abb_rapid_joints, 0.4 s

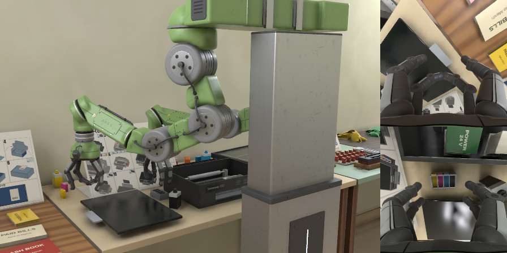R joints -29 16 43 39 139 121 -16, 532 56 81, -1 0 -100, -100 -6 1, 85, tips 18 -51 146, 18 50 147, -18 51 147, -18 -51 147. L joints 29 -22 74 60 59 -147 -101, 423 385 143, 0 0 -100, 66 75 0, 66, tips 18 41 146, 18 -41 146, -18 -5 139, -18 5 139. Torso joints 739. Base. Camera -846 832 567, 82 -55 -17, -56 -83 0
T_ROB_R: MoveAbsJ [-29.2,16.2,42.9,38.6,138.6,121.1,-15.8], vmax, fine, tool0;
T_ROB_R: g_MoveTo 85.2;
T_ROB_R: Set_thumb [18.4,-50.8,146.4];
T_ROB_R: Set_index [18.4,50.4,146.8];
T_ROB_R: Set_middle [-18.4,50.5,146.9];
T_ROB_R: Set_ring [-18.4,-50.6,146.9];
T_ROB_L: MoveAbsJ [28.8,-21.7,74.0,59.8,59.4,-146.9,-101.0], vmax, fine, tool0;
T_ROB_L: g_MoveTo 66.2;
T_ROB_L: Set_thumb [18.5,41.4,146.2];
T_ROB_L: Set_index [18.4,-40.8,146.5];
T_ROB_L: Set_middle [-18.4,-5.1,139.3];
T_ROB_L: Set_ring [-18.4,4.9,139.2];
Set_torso [738.8];
Set_base [0.0,0.0,0.0];

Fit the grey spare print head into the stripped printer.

T_ROB_R: MoveAbsJ [-29.1,15.9,42.4,39.1,139.3,120.2,-15.4], vmax, fine, tool0;
T_ROB_R: g_MoveTo 85.7;
T_ROB_R: Set_thumb [18.4,-51.1,146.4];
T_ROB_R: Set_index [18.4,50.7,146.7];
T_ROB_R: Set_middle [-18.4,50.9,146.9];
T_ROB_R: Set_ring [-18.4,-50.9,146.8];
T_ROB_L: MoveAbsJ [28.8,-21.6,74.0,59.7,59.4,-146.9,-101.0], vmax, fine, tool0;
T_ROB_L: Set_thumb [18.5,41.2,146.1];
T_ROB_L: Set_index [18.4,-41.1,146.5];
T_ROB_L: Set_middle [-18.4,14.8,126.5];
T_ROB_L: Set_ring [-18.4,-15.1,126.3];
Set_base [0.1,-0.1,0.0];
